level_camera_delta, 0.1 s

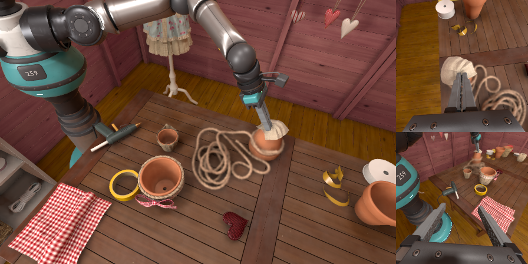R -510 404 287, 77 58 29, 32 4 -95, 80. L 220 495 402, 48 85 -24, -44 -1 -90, 2. Camera 617, 1 80 60, 100 -1 0

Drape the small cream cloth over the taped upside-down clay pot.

R500500500 L494501496500500500501
